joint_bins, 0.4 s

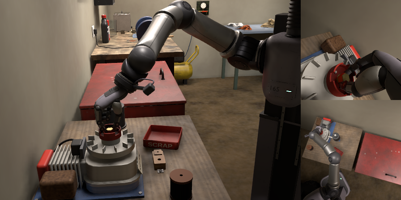R joints 132 34 31 82 92 53 -105, 620 -271 158, 0 0 -100, 83 -56 0, 5, tips 10 27 105, 16 51 105, 6 38 59, -8 35 51. Torso joints 726. Base. Camera 1072 286 502, -70 -63 -35, -66 75 -3

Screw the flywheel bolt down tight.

128 128 128 128 128 128 128 29 126 114 130 125 142 131 128 128 128 128 128 128 128 128 128 128
